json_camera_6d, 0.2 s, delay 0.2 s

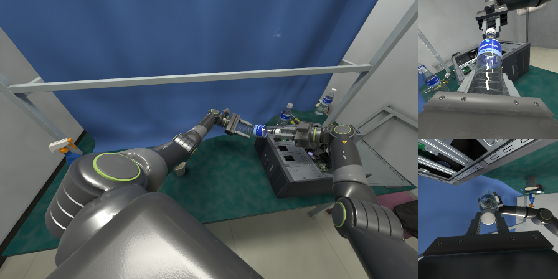R 319 -31 638, -74 -10 67, -55 67 -50, 30. L 213 -44 741, 91 39 -12, -41 86 -32, 57. Camera 707, 0 -70 -71
{"right": {"position": [0.319, -0.031, 0.638], "rotation": [0.399, 0.733, 0.551, -0.547, 0.672, -0.499], "gripper": 0.030}, "left": {"position": [0.213, -0.044, 0.741], "rotation": [0.022, -0.338, -0.941, -0.405, 0.857, -0.317], "gripper": 0.057}}

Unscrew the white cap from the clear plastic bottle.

{"right": {"position": [0.320, -0.032, 0.638], "rotation": [0.678, -0.028, 0.734, -0.051, 0.995, 0.085], "gripper": 0.025}, "left": {"position": [0.213, -0.044, 0.741], "rotation": [0.025, -0.336, -0.941, -0.407, 0.857, -0.317], "gripper": 0.054}}
